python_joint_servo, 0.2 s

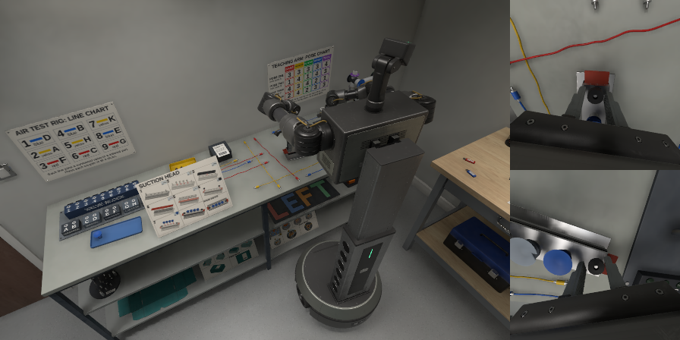R joints 75 13 -101 72 -71 -10 119, 559 -131 75, 3 1 -100, 50 -87 1, 34. L joints 86 7 -124 72 -56 6 -123, 566 123 77, 0 0 -100, 98 -20 0, 35. Torso joints 890. Base. Camera -737 683 1248, 70 -17 -69, -30 -95 -7
right.servo_j([1.317, 0.235, -1.760, 1.261, -1.239, -0.180, 2.068])
right.gripper.move(0.034)
left.servo_j([1.496, 0.123, -2.165, 1.259, -0.972, 0.106, -2.152])
left.gripper.move(0.035)
torso.move(0.890)
base.move(0.000, 0.000, 0.000)

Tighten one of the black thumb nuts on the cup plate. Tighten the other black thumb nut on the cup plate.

right.servo_j([1.367, 0.229, -1.863, 1.282, -1.163, -0.104, 1.584])
left.servo_j([1.445, 0.148, -2.044, 1.229, -1.067, 0.043, -1.707])
